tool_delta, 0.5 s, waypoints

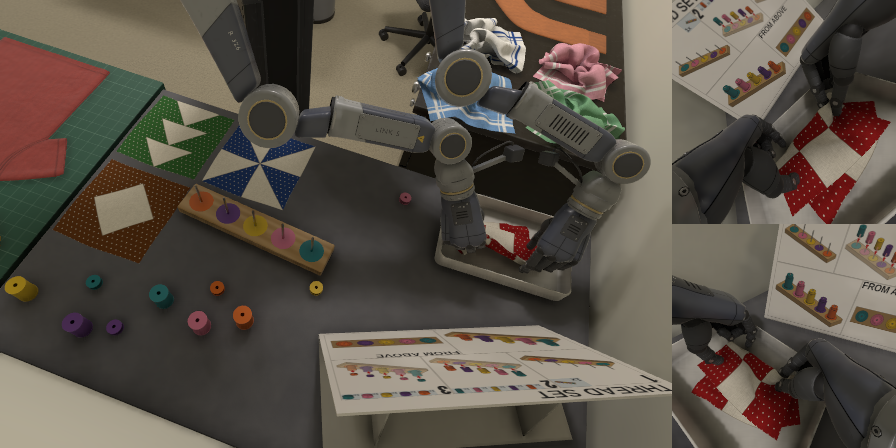R 346 704 370, 46 88 10, 1 10 -99, 0, tips 13 43 125, 20 53 126, 6 45 62, -11 44 55, -22 42 51. L 452 711 345, -4 100 4, 48 -1 88, 28, tips 15 -17 124, 15 -76 125, 6 -44 74, -10 -40 66, -22 -39 60. Base. Camera 740, 8 87 49, 100 -9 0

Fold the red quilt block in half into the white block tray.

R500500500t503520493i499481492m500500500r500500500l500500500 L499496511498500500501t500500500i500500500m500500500l500500500 B500500500
